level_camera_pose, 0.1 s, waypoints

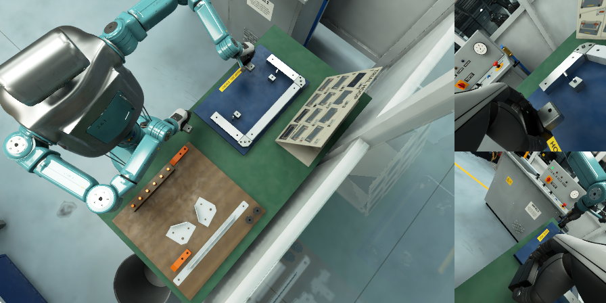R -192 1080 374, -1 100 0, 51 1 86, 40, tips 16 18 124, 20 73 125, 4 74 126. L 84 1082 672, -1 100 0, -67 -1 -74, 40, tips 14 -19 124, 21 -73 126, 4 -74 125. Base. Camera 1201, 0 97 23, 100 0 0
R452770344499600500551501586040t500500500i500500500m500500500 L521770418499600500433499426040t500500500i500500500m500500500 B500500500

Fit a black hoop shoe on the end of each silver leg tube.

R456770349500600500559500581026t502528492i500481495m501488496 L524770424500600500427500431026t503472492i499518495m500511497
